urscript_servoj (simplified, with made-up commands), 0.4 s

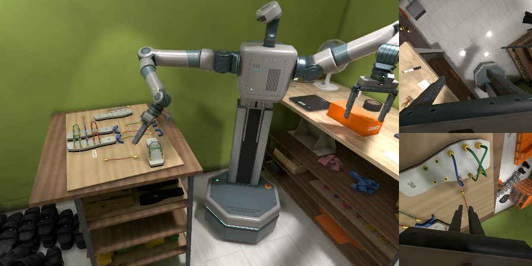R joints 86 94 -112 126 34 -71 -37, 443 -641 105, 38 -47 -79, 91 4 41, 18. L joints -21 127 28 117 122 -76 40, 472 380 370, 0 0 -100, 0 -100 0, 128. Torso joints 736. Base. Camera 1527 -204 833, -86 -9 -51, -12 99 4
right: servoj([1.5036, 1.6436, -1.9546, 2.1989, 0.5987, -1.2411, -0.6499])
right: rq_move(220)
left: servoj([-0.3732, 2.2253, 0.4838, 2.0492, 2.1274, -1.3250, 0.6897])
left: rq_move(0)
set_torso([0.736])
set_base([0.000, 0.000, 0.0000])

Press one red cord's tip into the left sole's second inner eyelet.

right: servoj([1.4337, 1.5298, -1.9887, 2.1247, 0.4277, -1.3615, -0.8030])
set_base([0.000, 0.000, 0.0001])
